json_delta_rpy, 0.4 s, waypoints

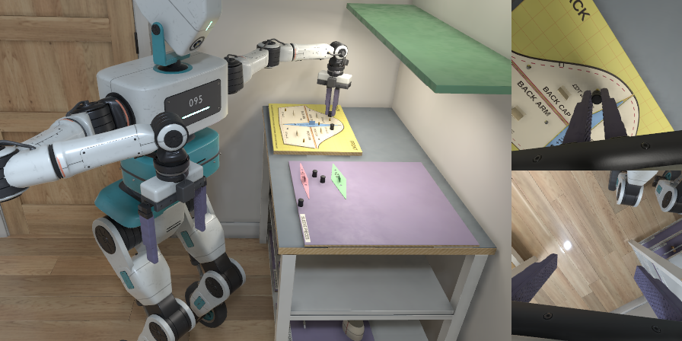R 349 -269 167, 0 0 -100, 0 100 0, 128. L 122 808 58, 0 0 -100, 98 21 0, 15. Base. Camera 941 -781 795, -52 69 -51, 79 62 3

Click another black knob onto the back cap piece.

{"left": {"position": {"x": 1.3, "y": -1.1, "z": -0.3}, "grip": 0.00}, "base": {"forward": 0.0, "left": -0.1, "turn_left": 0.0}}
